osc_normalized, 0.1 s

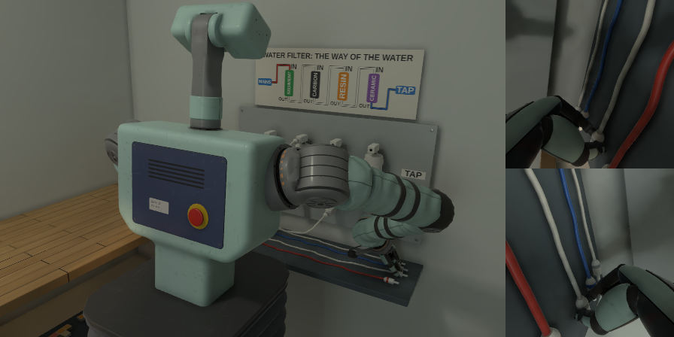R 552 -313 792, 1 -52 -85, 100 3 0, 2, tips 13 30 103, 13 52 105, 6 37 55. L 560 279 793, 1 52 -85, -100 1 0, 3, tips 13 -28 104, 14 -50 105, 6 -37 53. Camera -618 -493 1433, 82 49 -28, 52 -86 1

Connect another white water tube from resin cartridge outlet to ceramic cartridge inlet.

[0.000, 0.000, 0.000, 0.000, 0.000, 0.000, 1.00, 0.000, 0.000, 0.000, 0.000, 0.000, 0.000, 0.000, 0.006, -0.009, 0.000, 0.000, 0.000, 0.000, 0.000, 0.000, 1.00, 0.000, 0.000, 0.000, 0.000, 0.000, 0.000, 0.000, 0.000, 0.000]
